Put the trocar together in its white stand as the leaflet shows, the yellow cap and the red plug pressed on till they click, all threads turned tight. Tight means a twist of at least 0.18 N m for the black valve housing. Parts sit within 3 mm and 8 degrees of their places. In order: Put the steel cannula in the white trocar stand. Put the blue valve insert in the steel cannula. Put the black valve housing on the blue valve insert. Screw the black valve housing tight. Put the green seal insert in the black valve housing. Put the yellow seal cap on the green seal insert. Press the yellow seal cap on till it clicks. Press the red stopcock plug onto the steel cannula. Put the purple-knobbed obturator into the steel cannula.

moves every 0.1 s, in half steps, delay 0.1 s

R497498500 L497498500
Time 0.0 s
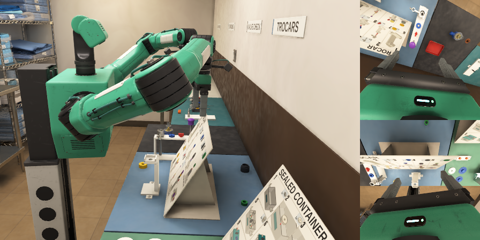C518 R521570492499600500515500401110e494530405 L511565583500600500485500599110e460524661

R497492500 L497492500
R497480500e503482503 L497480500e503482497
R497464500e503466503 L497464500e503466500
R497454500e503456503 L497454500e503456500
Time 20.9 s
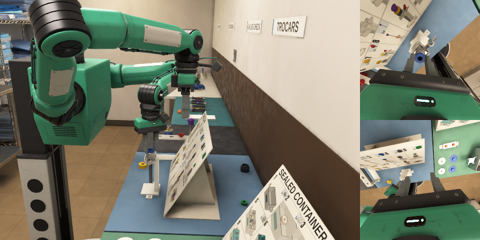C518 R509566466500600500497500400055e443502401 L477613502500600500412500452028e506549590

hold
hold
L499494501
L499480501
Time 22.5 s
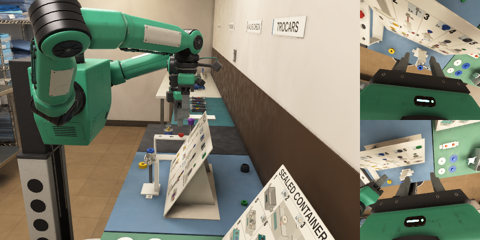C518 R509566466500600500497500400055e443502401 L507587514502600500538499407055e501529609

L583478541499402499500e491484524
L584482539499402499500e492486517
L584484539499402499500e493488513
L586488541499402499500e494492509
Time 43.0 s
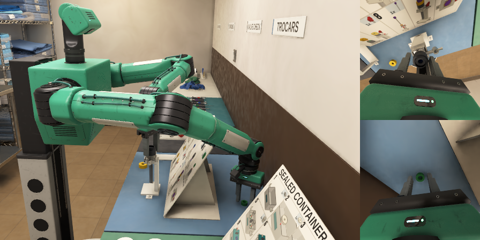C518 R566654480500600500415500552039e497555435 L477615502500600500468500405050e505542589

L499498501500378500500e496482499
L499498501500378500500
L499498501500378500500e496482499
L497498503500378500500
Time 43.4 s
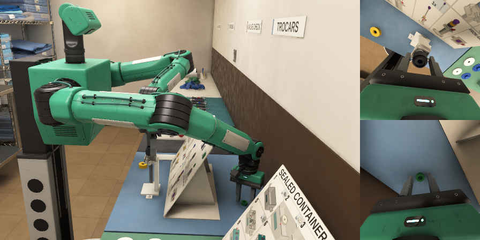C518 R566654480500600500415500552039e497555435 L478615502500600500552500415050e504538589

L497498503501378499500e494476497
L496498501501378499500
L499498501500376500500e493474496
L499498501500376500500
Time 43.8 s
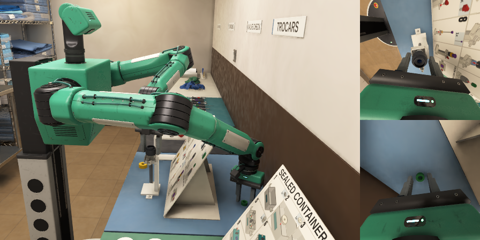C518 R566654480500600500415500552039e497555435 L477615502500600500599500485050e503533588

L497498503500378500500e491474494
L497498503500390500500
L497498503500408500500
L499498501500440500500e494486497
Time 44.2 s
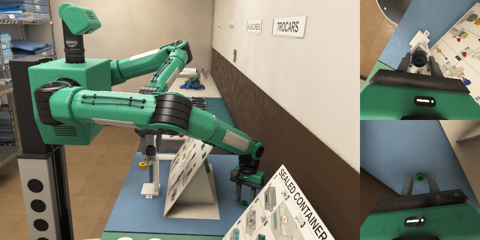C518 R566654480500600500415500552039e497555435 L477615502500600500578500563050e501528586

L499498501500474500500
hold
hold
L497498503500500500460
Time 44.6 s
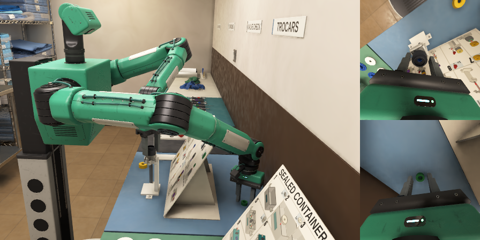C518 R566654480500600500415500552039e497555435 L478615502500600500565500576050e500526586

L497498503500500500460
L496498501500500500460
L500500503500500500462
L500500503500508500500
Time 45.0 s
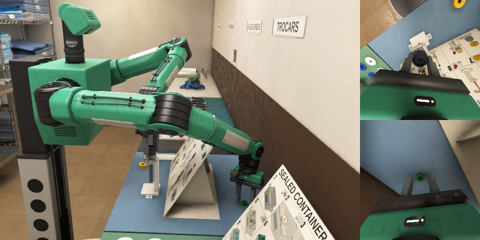C518 R566654480500600500415500552039e497555435 L477615502500600500565500576038e500526586

L500500503500538500500
L500500503499570499500
L499500504499598499500e510528510
L499500504500614500500
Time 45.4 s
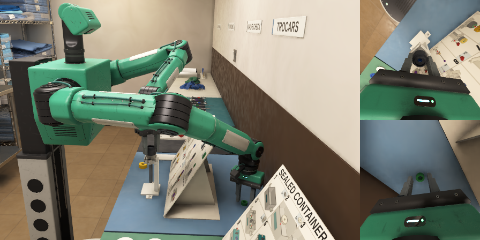C518 R566654480500600500415500552039e497555435 L477615502500600500591500541038e502530587

L500500503500622500500e510530507
L499500504500622500500
L499500504500622500500e509528508
L499500504500622500500
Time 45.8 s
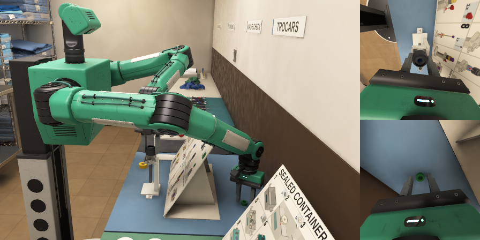C518 R566654480500600500415500552039e497555435 L477615502500600500590500457038e504536588

L499502504500622500500e507526507
L499502504500622500500
L499502504500622500500e506522506
L499502504500622500500
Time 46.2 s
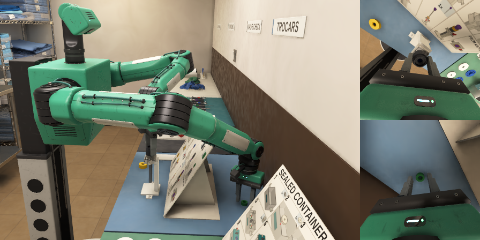C518 R566654480500600500415500552039e497555435 L477615502500600500525500403038e505540589

L500502503500622500500
L500502503500620500500e504520504
L501502504500612500500
L500502506501600499500
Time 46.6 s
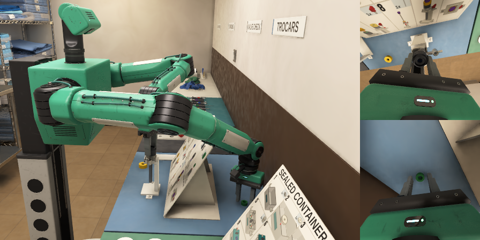C518 R566654480500600500415500552039e497555435 L477615502499600499444499417038e506544590

L501502504501580499500
L501502504501562499500e500506497
L501500504501544499500
L501500504501532499500
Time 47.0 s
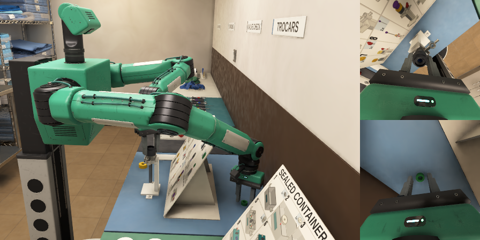C518 R566654480500600500415500552039e497555435 L477615501500600500413499451039e506546590

L500500506501518499500
hold
hold
L497498503500500500500
hold
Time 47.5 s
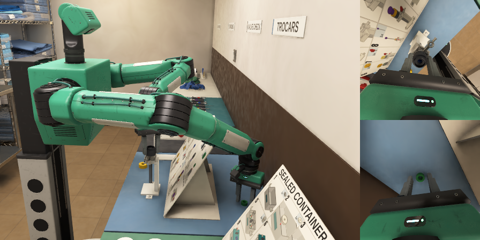C518 R566654480500600500415500552039e497555435 L477615501500600499410499457038e506547590

hold
hold
L497498503500500500500
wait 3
R497498503500500500461 L497498503500500500517
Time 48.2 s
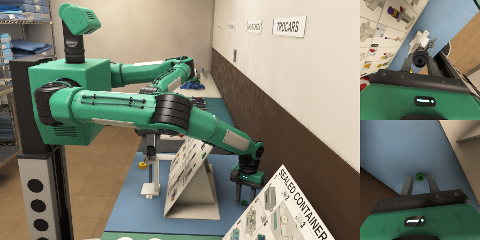C518 R566654480500600500415500552039e497555435 L477615501499600499410499457038e506547590

hold
hold
hold
hold
R497492500 L500490503501502499500
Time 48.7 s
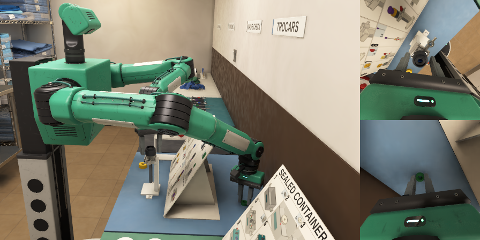C518 R566654481500600500415500552023e497555435 L477615501499600499410499457055e506547590

R497484500 L500478506
R499458501500498500500 L500466506
R497430503500494500500 L497458506
R497400503500492500500 L496458510500494500500
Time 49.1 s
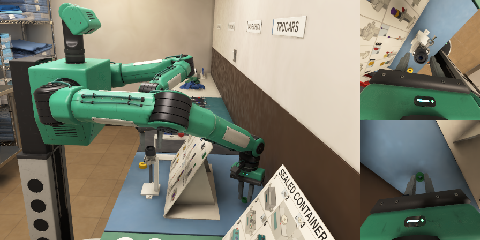C518 R566647480500600500414500551023e496551433 L478609502500600500409500458055e505543591

R496382501499490501500 L492464520501486499500
R499372501499488501500 L487488546500474500500
R499372501500488500500e486440497 L479514574500462500500e500496566
R497374503500488500500 L473540594500454500500e499506579
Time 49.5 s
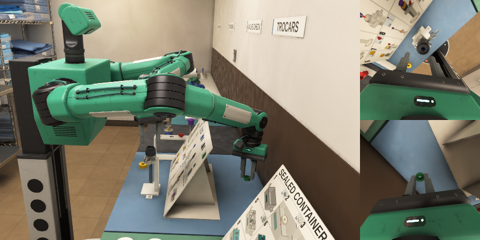C518 R566622480500600500410500544023e492538430 L475607510500600500418500443055e505541598

R497372503497488500500 L471554600500448500500
R492376503499488501500 L469566598500444500500
R485382505500490500500 L469572595501444501500
R469392506500490500500 L471578591501444501500
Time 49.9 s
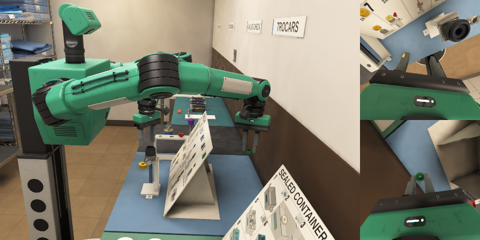C518 R565596481500600500407500536023e488527429 L470620530500600500446500416055e504546615

R451404511500490500500e472450489 L473582588500444500500
R431422517500490500500 L475586581500446500500
R414440520499490501500 L476590574501446499500
R400464523499490501500 L483578553501456499500
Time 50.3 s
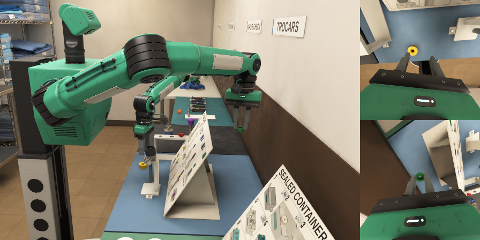C518 R552580484500600500404500529023e480517424 L465638548500600499482499402055e502559630

R393482525500490500500 L491558530500468500500
R386498526501490501500e465480467 L495534511501482501500e496522510
R383510526501490501500e468484469
R383522526500490503500e474492475
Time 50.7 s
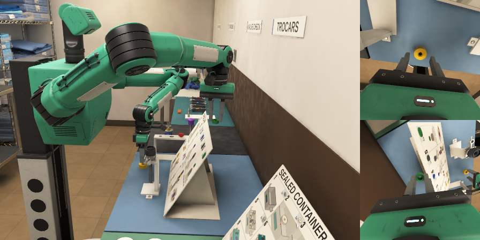C518 R530578489501600500402501522023e472512417 L464647552499600500498500400055e500565633

R382532528501488501500e480500478
R383538529501488501500e484500482
R385542528501488501500e491502489
R387548525499490501500e499502496 L499500501
